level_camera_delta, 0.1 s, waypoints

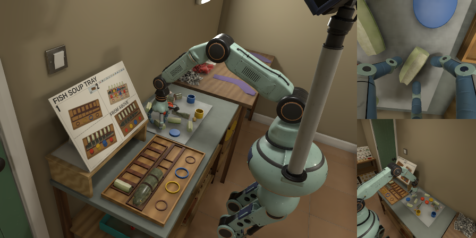R -13 848 1196, 0 100 0, -72 0 -70, 58, tips 0 -37 147, 32 18 146, -32 18 147. Base. Camera 885, 6 56 83, 99 -11 0

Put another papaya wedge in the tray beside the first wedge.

R500506500500499500500t500500500i500500500m500500500 B500500500
